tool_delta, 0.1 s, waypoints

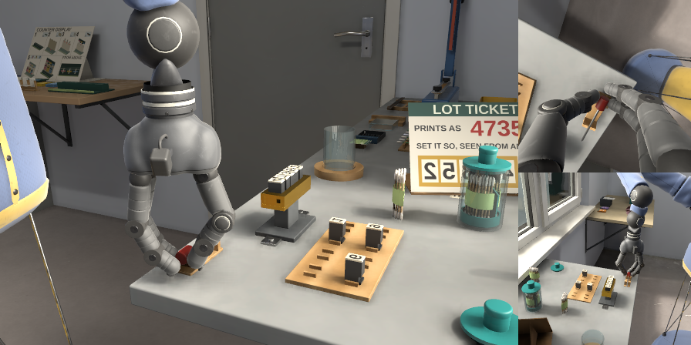R -104 279 546, 0 100 0, -100 0 5, 10, tips 0 -20 177, 15 8 178, -15 17 178. Camera 311, -1 31 95, 100 2 0

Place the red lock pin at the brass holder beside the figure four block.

R500500499500500500490t500511496i500495497m500492498
